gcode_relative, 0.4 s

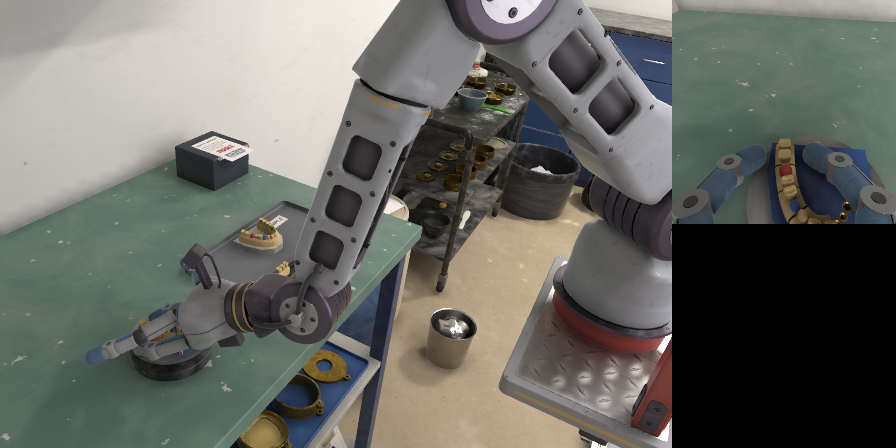R 815 409 76, 89 22 -41, 24 -97 0, 126, tips 18 -99 131, 18 103 128, -18 22 147, -18 -21 146. Camera 346 789 588, 39 -76 -52, -86 -51 9

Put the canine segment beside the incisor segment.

G91 G1 X-0.2 Y-1.3 Z23.3
